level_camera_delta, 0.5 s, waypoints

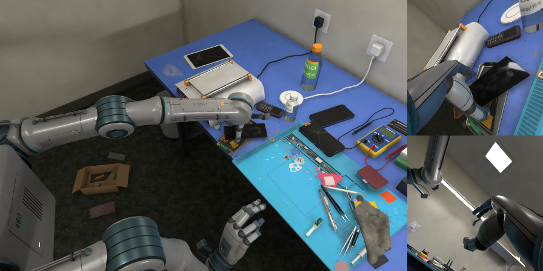R 88 698 359, 84 -2 54, -8 -99 9, 59, tips 15 11 122, 23 85 123, 6 85 123, -9 32 79, -18 32 70. L 58 771 731, -5 100 0, 3 0 -100, 86, tips 15 3 122, 23 -98 121, 6 -98 123, -8 -30 76, -18 -31 67. Camera 797, -6 74 67, 100 8 0

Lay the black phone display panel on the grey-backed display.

R500500500t500500500i500499500m500500500r500500499l500500501 L495458497500500500501t501500500i500500501m500500500r500499502l500499504
